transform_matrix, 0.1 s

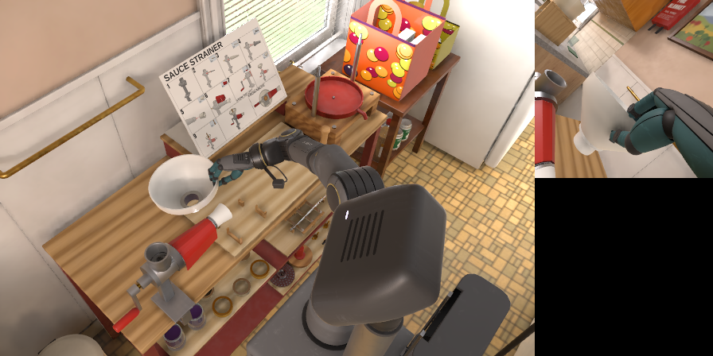R 465 -26 316, 36 39 -85, 57 63 53, 0, tips 14 34 103, 18 42 104, 5 43 104. Base. Camera -102 424 1220, 42 -47 -78, -74 -67 1
matrix: -0.742 0.568 0.355 0.465 0.670 0.632 0.388 -0.026 -0.004 0.526 -0.850 0.316; gripper: 0.000; thumb: 0.014 0.034 0.103; index: 0.018 0.042 0.104; middle: 0.005 0.043 0.104
base: 0.000 0.000 0.000

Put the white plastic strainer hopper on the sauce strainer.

matrix: -0.902 0.365 0.231 0.452 0.432 0.768 0.473 0.055 -0.005 0.526 -0.850 0.345; thumb: 0.018 0.064 0.085; index: 0.016 0.024 0.094; middle: 0.004 0.031 0.097
